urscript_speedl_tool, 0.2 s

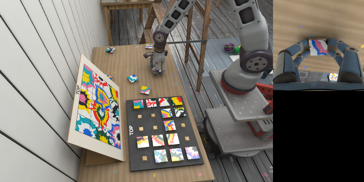R 121 727 759, -1 100 0, -26 0 97, 60, tips 18 -38 147, 18 38 146, -18 38 147, -18 -38 147. Camera 746, -1 78 63, 100 1 0

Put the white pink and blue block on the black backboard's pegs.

speedl(in_tool([0.001, 0.000, 0.008, 0.00, 0.00, 0.00]), a=5)
rq_move(133)
set_thumb([0.000, 0.000, 0.000])
set_index([0.000, 0.000, 0.000])
set_middle([0.000, 0.000, 0.000])
set_ring([0.000, 0.000, 0.000])
